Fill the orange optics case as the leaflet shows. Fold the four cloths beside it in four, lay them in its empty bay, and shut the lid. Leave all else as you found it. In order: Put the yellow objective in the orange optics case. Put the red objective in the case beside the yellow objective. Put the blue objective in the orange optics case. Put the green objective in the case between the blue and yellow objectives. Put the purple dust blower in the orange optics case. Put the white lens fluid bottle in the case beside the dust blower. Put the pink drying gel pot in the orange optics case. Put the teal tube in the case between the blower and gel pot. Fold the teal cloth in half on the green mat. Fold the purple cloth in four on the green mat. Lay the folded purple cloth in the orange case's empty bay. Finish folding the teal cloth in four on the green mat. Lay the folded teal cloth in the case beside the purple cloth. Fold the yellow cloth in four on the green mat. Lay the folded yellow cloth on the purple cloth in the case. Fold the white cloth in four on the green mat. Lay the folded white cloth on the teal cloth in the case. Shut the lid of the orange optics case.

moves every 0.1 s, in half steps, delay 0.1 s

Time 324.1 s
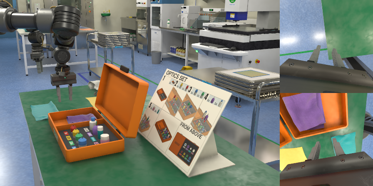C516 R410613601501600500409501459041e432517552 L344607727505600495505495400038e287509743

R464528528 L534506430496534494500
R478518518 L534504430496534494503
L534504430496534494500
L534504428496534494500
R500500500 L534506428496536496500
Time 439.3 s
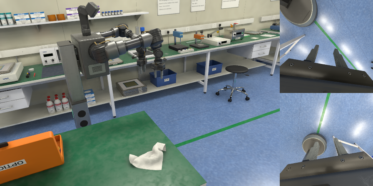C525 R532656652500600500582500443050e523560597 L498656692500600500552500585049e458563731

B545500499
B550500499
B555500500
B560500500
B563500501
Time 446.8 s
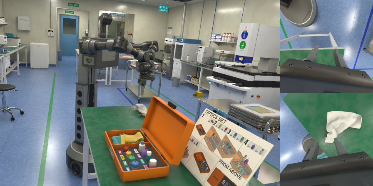C515 R517625702500600500498500400050e466528679 L532625752500600500600500503049e541531807

B523498463
B521499467
L500500502 B518499470
B516499472
B515499474
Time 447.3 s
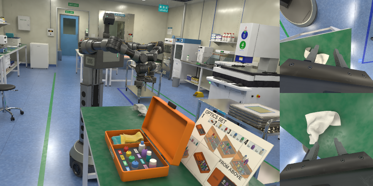C515 R511625679500600500482500402050e457528665 L533625726500600500599500487049e551531779

R500498502 B513499478
B510499484
L500500504500498500500 B508499486
R500498504 B506499489
B504499492
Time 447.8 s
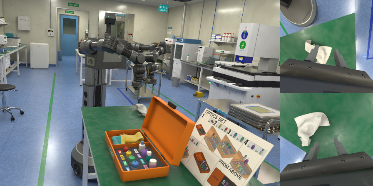C515 R506625667500600500474500403050e451528658 L532625713500600500598500479049e555531764

L500498500
hold
hold
R504506500 L500506496 B500500500
R509516495500498500496 L500516486500502500500
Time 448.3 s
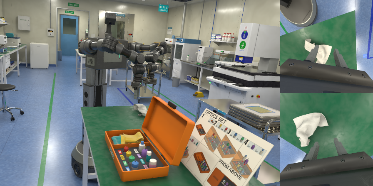C515 R506624666500600500473500404050e451528657 L532624711500600500598500479049e555531762

R517532488500496500500 L503534471500504500500
R526544483500496500492 L504548461500506500500
R530554482500496500500 L503556453500506500500
R530558480500494500500 L503558453500506500500
R524556485 L504556463
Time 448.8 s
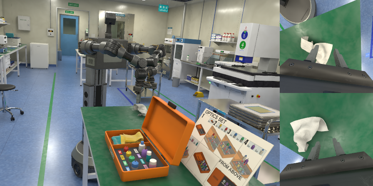C515 R511634663500600500476500403042e456535660 L533634703500600501597500475049e550538755

R515550492498498498500 L501552478498504498500
R508542497498498498500 L501544490
R502536500 L500538496
R500526500 L500526500
R500518500 L500516502
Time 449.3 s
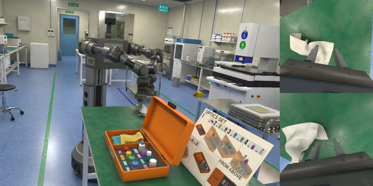C515 R515646661500600500479500402042e461546665 L533647698500600500596500472049e544548750

L500506500
hold
hold
hold
R500500500500504500500
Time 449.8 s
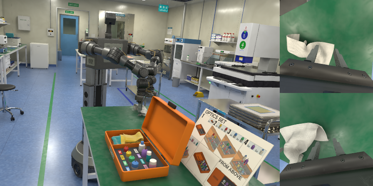C515 R515649661500600500479500402042e461547665 L533649698500600500596500472049e544550750

R500500500500510500500
R500500500500518500500 L500500500
R500500500500524500500
R498502502500530500500
R498502502500534500500
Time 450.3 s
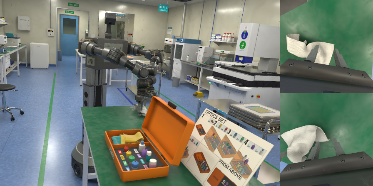C515 R515649661500600500465500406042e461548665 L533649698500600500596500472049e544550750

R500502502500534500500
R500500500500534500500 L500502500
R500500500500534500500
R500500500500534500500
R500502500500534500500
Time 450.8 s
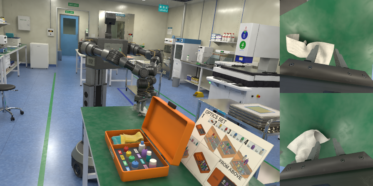C515 R515649661500600500437500422042e460551664 L533650698500600500596500472049e544550750

R498502500500534500500
R498500500500532500500
R500500500500534500500
R502500502500534500500 L498502500
R500502502500534500500
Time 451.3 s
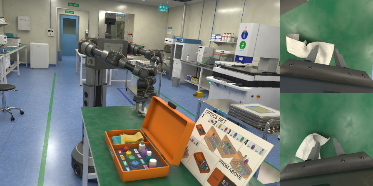C515 R515649661500600500416500446042e459553664 L533650698500600500596500472049e544550750

R500500502500532500500
R498500500500532500503
R500500500500534500500 L500500500
R500502500500534500500 L500502500
R500502502500534500500
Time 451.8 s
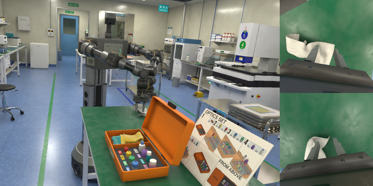C515 R515650661500600500403500474045e459555664 L533650698500600500596500472049e544550750

R498502502500534500500 L500502500
R500500502500532500500 L500502500
R500500500500532500500
R500500500500534500500 L500504500
R500502500500532500500 L500504500
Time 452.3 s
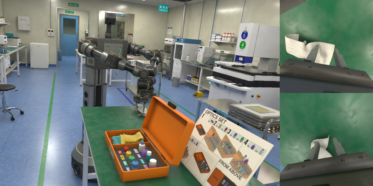C515 R515650661500600500400500505045e459558664 L533651698500600500596500472049e543551750

R500506502500524500500 L500506502
R500512502500516500500 L500508500
R500518500 L500514500
R500520500500502500500 L500516500
R500522500 L500520502e493506495
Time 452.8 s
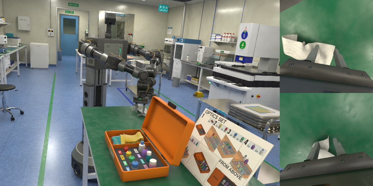C515 R515653661500600500402500521045e459560665 L533653698500600500596500472049e543553750

R500522500 L500522500e494510499
R498520500 L498520500e494512497
R500518500 L498518502e496514498
R500512500 L500512500
R500508502 L500508500
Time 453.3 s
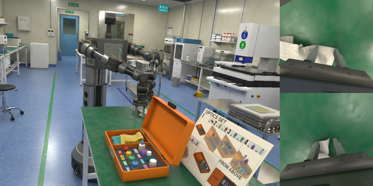C515 R515658661500600500402500522045e460564667 L533659698500600500596500472049e541555749

hold
R500502500 L500502500
hold
hold
L500502500500500500493
hold
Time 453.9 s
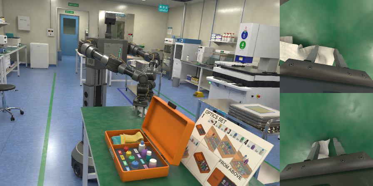C515 R515659661500600500402500521045e460565668 L533659698500600500596500472049e541556749

hold
hold
R500502500500500500492 L502502500500500500494
hold
hold
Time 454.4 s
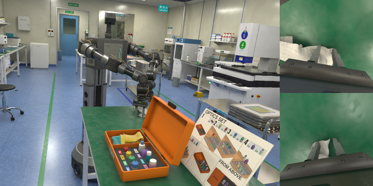C515 R515659661501600500402501521037e460565667 L533659698500600500596500472037e541556749

hold
R498500500500500502494 L500502500500500500493
hold
R500502500500500500497
hold
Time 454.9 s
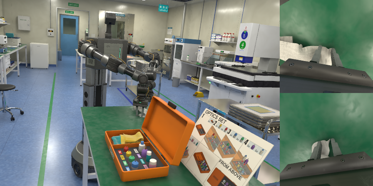C515 R515659661500600500402500521028e460565668 L533659698500600500596500472030e541556749

hold
hold
R500500500500500500496 L500502500500500500493
hold
hold
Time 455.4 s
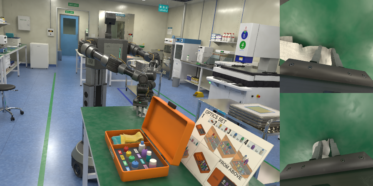C515 R515659661501600500402501521024e460565667 L533659698500600500596500472029e541556749

hold
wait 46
R500502500500500502493 L500502500500500500493
hold
hold
R498502500500500500500
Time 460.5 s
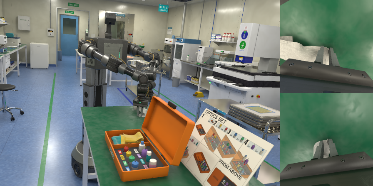C515 R515659661500600500402500521017e460565668 L533659698500600500596500472017e541556749

R498502500500500500493 L500502500500500500494
hold
hold
hold
R500500500500500500496 L502502500500500500494
hold
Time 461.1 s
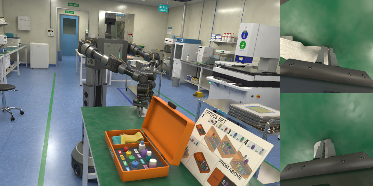C515 R515659661500600500402500521005e460565668 L533659698500600500596500472010e541556749

R500502500
L500502500
R500500500500500500495 L500502500500498500495
hold
hold
hold
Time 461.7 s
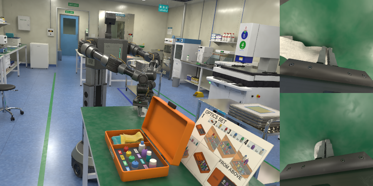C515 R515659661500600500402500521002e459565667 L533659698500600500596500473008e541556749

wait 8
L500500500
R500498500
L500498500
R500496500 L500496500
R500490500 L500490500
R500484500 L500484500
R500482500 L500482500
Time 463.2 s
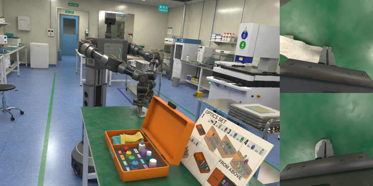C515 R515657661500600500402500521002e459564667 L533658698500600500596500473003e542556749

R500484500 L500484500
R500488500 L500488500
R500492500 L500492500
hold
hold
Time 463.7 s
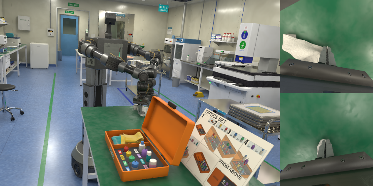C515 R515654661500600500402500521002e459562666 L533654698500600500596500473003e543553750

hold
R498492502500498500500 L502492502500504500500
R496482504500494500500 L504484504500508500500
R495468509500490500500e492470485 L509468505500514500500
R492456515500486500500e494454481 L513456507500520500500
R490444515500482500500e491440479 L517446508500526500500
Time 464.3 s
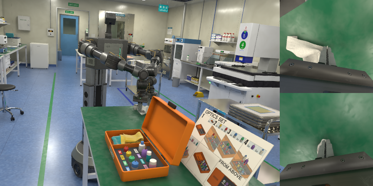C515 R514649663501600499401501516002e458559664 L534650698500600500594500466003e544550750

R490440517502480502500e496436486 L517444510500528500500
R490438519502478502500e495440489 L519442510502528500500
R490440521500480500500e493442489 L520444512502526500500
R491442525500480500500e495436495 L518444516500526500500
R494442531500482502500 L518446518500524500500
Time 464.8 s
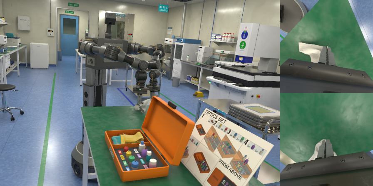C515 R511634668501600499400501498002e456543659 L539635701500600500583500444003e548537754

R494446537500484502500 L516450520500522500500
R497450541500486500500e501458506 L517452522500520500500
R499452540502488500500e503448512 L515454522500518500500
R499452542502488500500e506450515 L515456524500518500500
R499450542500488500500 L515454526500518500500
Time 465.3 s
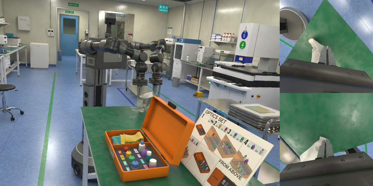C515 R510620677500600500401500485002e456529661 L544622707500600500570500429003e553526761

R499452544500488500500 L517454528502518500500e511458529
R499452544500488502500 L517456526502518500500e507456527
R499454542500486502500e507450525 L515456526500518502500
R499452542500486500500e505446526 L515456526500516502500
R499452544500488500500e503456522 L515456526500516500500
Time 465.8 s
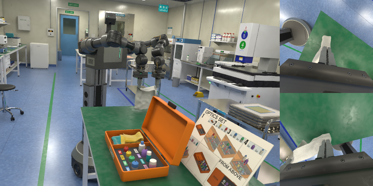C515 R510607689500600499404500473002e457518665 L548610714500600500557500418003e556515769

R497452545502488500500e502464520 L515456526500518500500
R497452543502488500500 L515456526502518500500
R499454540500488500500 L515458522502516500500
R500460536500490502500 L513462521500516500500
R499472526500492502500 L510472517500512500500
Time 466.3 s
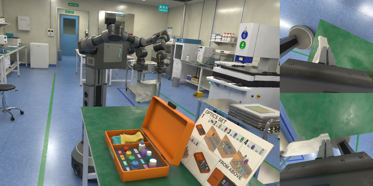C515 R510595700500600500407500463002e458507671 L552599720500600500544500410003e558506777

R500482518 L507484511500506500500
R499492508500498500500 L502494504
hold
hold
hold
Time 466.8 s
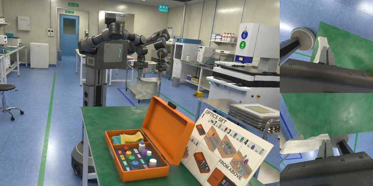C515 R510592703500600500408500460002e459504674 L553595722500600500540500408003e558503780

R500500500 L498498500500502500500
hold
L500500500
hold
hold
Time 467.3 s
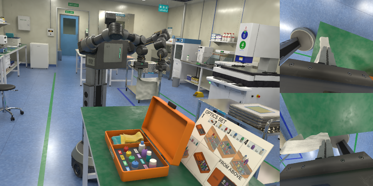C515 R510592703500600500408500460002e459504674 L553595722500600500540500408003e558503780

hold
hold
hold
hold
hold
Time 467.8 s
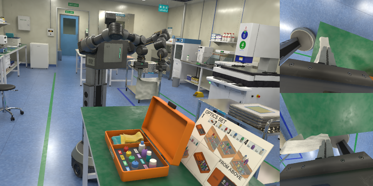C515 R510592703500600500408500460002e459504674 L553595722500600500540500408003e558503780

hold
hold
hold
hold
hold
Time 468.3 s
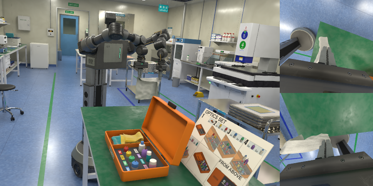C515 R510592703500600500408500460002e459504674 L553595722500600500540500408003e558503780

hold
hold
hold
hold
hold
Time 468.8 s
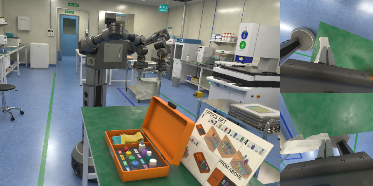C515 R510592703500600500408500460002e459504674 L553595722500600500540500408003e558503780

hold
hold
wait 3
R498500500
R496500498
R492502497
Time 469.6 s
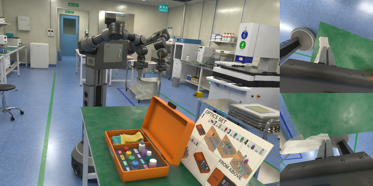C515 R510592703500600500408500460002e459504674 L553595722500600500540500408003e558503780

R489502495
R487502493
R485504494
R485504494
R487502495
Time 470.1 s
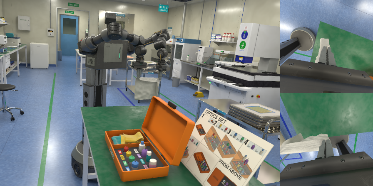C515 R507592702500600500408500460002e457504671 L553595722500600500539500408003e558503780

R490502497500498500500
R492502497
hold
R496500498
hold
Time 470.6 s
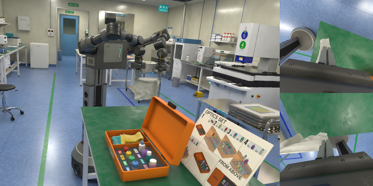C515 R505593701501600500408501460003e455505669 L553595722500600500539500408003e558503780

hold
hold
hold
hold
hold
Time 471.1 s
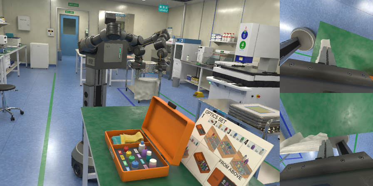C515 R505593701501600500408501460003e455505669 L553595722499600500539500408003e558503780

hold
hold
hold
hold
hold
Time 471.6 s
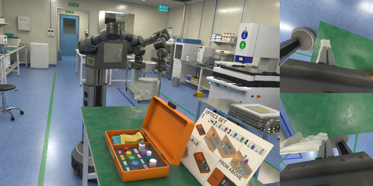C515 R505593701501600500408501460003e455505669 L553595722499600500539500408003e558503780

hold
hold
hold
hold
hold
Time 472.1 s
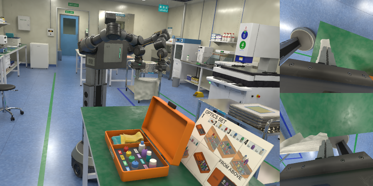C515 R505593701501600500408501460003e455505669 L553595722499600500539500408003e558503780

hold
hold
B499500502
B497500505
B495500510
B493500515
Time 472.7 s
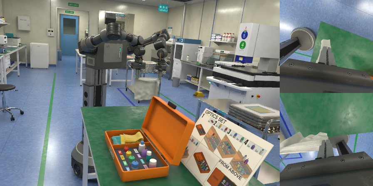C515 R505593702501600500409501459003e455505670 L553596723499600500540500408003e558503781

B490500519
B488500523
B486500528
L502498504 B483500532
B481499536
